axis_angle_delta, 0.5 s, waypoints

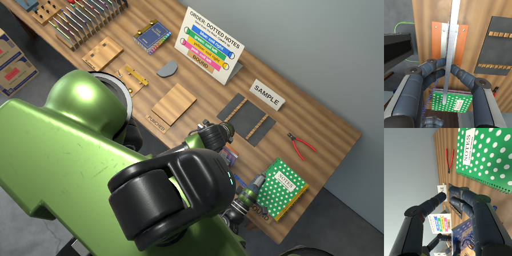R 371 -86 170, 87 2 -49, -49 -3 -87, 6, tips 0 -12 145, 12 11 146, -12 11 146. L 380 114 151, 0 0 -100, 100 -2 0, 4, tips 0 10 144, 12 -11 146, -12 -11 146. Base. Camera 33 -53 1336, 26 23 -94, 65 -76 -1

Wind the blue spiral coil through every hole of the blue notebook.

right position: 0.0 0.0 0.0; gripper: 0.7; thumb: 0.0 -0.1 0.0; index: 0.0 0.1 0.0; middle: 0.0 0.1 0.1
left position: 0.0 0.0 0.0; gripper: 0.0; thumb: 0.0 -0.6 -0.2; index: 0.0 0.5 -0.2; middle: 0.0 0.5 -0.2
base: 0.0 0.0 0.0
